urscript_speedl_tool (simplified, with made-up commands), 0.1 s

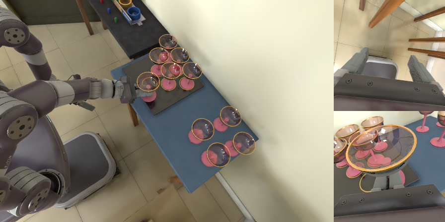R -16 631 349, 87 42 24, 26 0 -97, 9. L -349 888 399, 52 85 -5, 57 -39 -72, 94. Base. Camera 1515, 8 92 38, 100 -9 0

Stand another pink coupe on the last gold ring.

right: speedl(in_tool([-0.005, -0.165, -0.002, 0.24, 0.00, -0.13]), a=5)
right: rq_move(239)
left: speedl(in_tool([0.000, 0.000, 0.000, 0.00, 0.00, 0.00]), a=5)
left: rq_move(0)
set_base([0.000, 0.000, 0.00])
